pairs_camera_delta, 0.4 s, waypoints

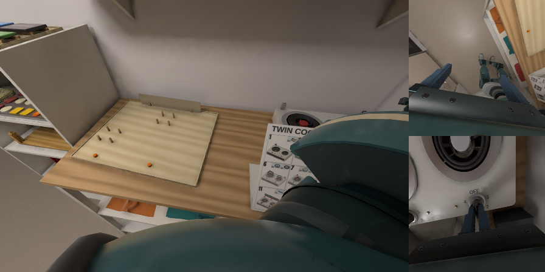R 646 30 576, 0 70 72, 98 13 -13, 9. L -413 51 51, 0 70 72, 83 -40 39, 110. Base. Head -34 46. Camera 565, 0 -70 -72

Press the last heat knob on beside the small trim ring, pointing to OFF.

R: position x=+0 y=+5 z=+6 grip=-9
